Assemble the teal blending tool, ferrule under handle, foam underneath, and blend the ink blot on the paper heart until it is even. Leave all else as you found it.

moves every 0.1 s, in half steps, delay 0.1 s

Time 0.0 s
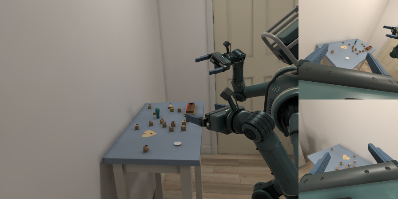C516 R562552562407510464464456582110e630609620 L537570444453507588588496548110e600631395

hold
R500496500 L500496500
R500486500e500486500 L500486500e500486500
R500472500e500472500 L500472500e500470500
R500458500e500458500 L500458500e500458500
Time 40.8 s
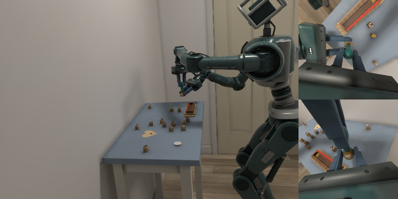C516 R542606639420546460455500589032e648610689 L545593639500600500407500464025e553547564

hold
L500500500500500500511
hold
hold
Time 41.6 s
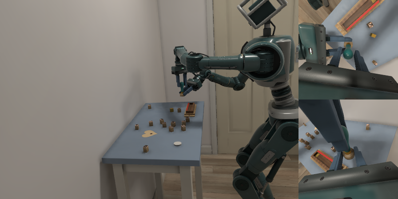C516 R542606639420546460455501589032e648610689 L545593639500600500409500459036e553547564

L500500500502382499500
L500500500502376499500
L502500499500376500500
L502500499501378502500
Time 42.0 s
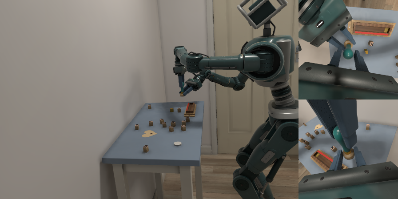C516 R542606639420546460455501589032e648610689 L545593639500600501470501405036e553547564

L500500500501378502500
L498500501502378499500
L500500500502378499500
L500502500502378499500
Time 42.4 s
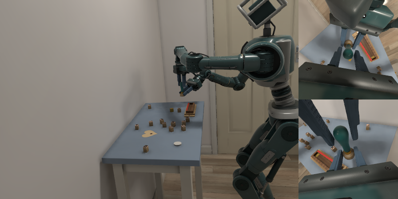C516 R542606639420546460455501589032e648610689 L546593639500600501564501423036e553547564

L500500500503376501500e499508503
L500500500503376501500
L501500502502378499500
L500502500502378499500
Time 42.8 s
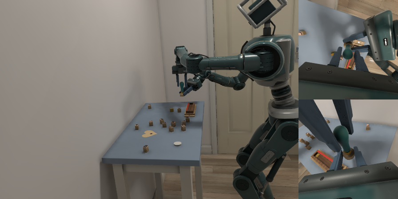C516 R542606639420545460455501589032e649610689 L546593639499600501599501490036e553548564

L500500500500376500500
L500500500500378500500
L499500503502376499500
L500500500502378499500
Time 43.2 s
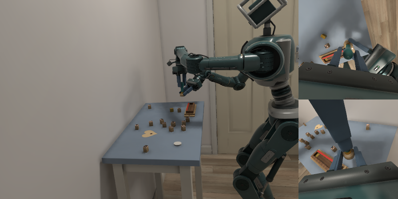C516 R542606639420546460455501589032e649610689 L545593639499600500570501571036e553549564

L500500500500378500500
L500500500501376502500
L500500500501376502500
L499500498502378499500
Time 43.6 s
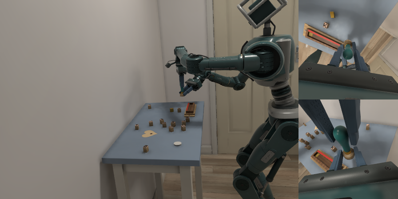C516 R542606639420545460455501589032e649610689 L545593639499600500478500598036e553549565

L499500498502376499500
L499500498502378499500
L500500500500390500500
L500500500500408500464
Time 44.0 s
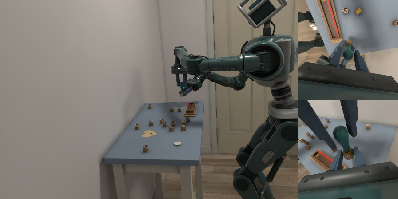C516 R542606639420546460455501589032e649610689 L545593639500600500417500555036e553550564

L501500502500444500500
L500500500500478500500
hold
R500500500501500502500 L500500500500508500500
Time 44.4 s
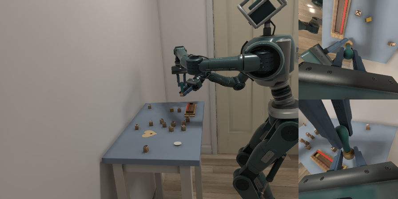C516 R542606639421546460455501589032e649610689 L545593639500600500403500524025e553550565

L500500500500550500500
L500500500500594500500
L500500500498618501500
L500500500498624501500
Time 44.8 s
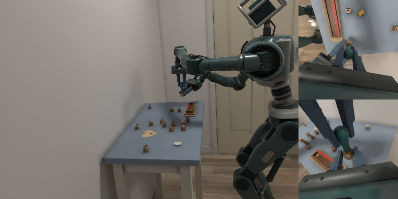C516 R542606639420545460455500589032e649610688 L545593639500600500431500572025e553550565

L500500500498622501500
L500500500498622501500
L500500500498624501500
L500500500497624499500
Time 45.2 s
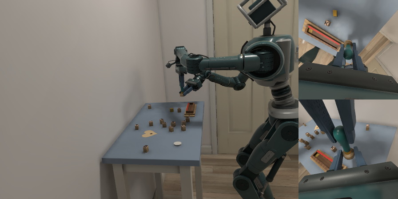C516 R542606639420545460455500589032e649610688 L545593639499600500501500600025e553549564

L501500502497624499500
L501500502500622500500
R500500500502500499500 L500500500500622500500
L500500500500624500500
